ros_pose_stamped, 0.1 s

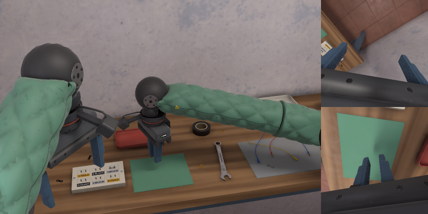R 899 -363 814, 1 0 -100, 91 -42 1, 20. L 795 1 1059, 0 0 -100, 0 100 0, 110. Camera 368 308 1515, 51 -68 -53, -81 -58 -4
right_pose: {position: {x: 0.8995, y: -0.3627, z: 0.8140}, orientation: {x: 0.843, y: 0.538, z: 0.002, w: 0.002}}
right_gripper: {position: 0.0199}
left_pose: {position: {x: 0.7953, y: 0.0010, z: 1.0590}, orientation: {x: 0.000, y: -1.000, z: -0.001, w: 0.001}}
left_gripper: {position: 0.1100}

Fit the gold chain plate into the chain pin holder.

right_pose: {position: {x: 0.8573, y: -0.3964, z: 0.8112}, orientation: {x: 0.804, y: 0.594, z: -0.002, w: -0.001}}
left_pose: {position: {x: 0.7951, y: 0.0006, z: 1.0592}, orientation: {x: 0.000, y: -1.000, z: -0.001, w: 0.000}}
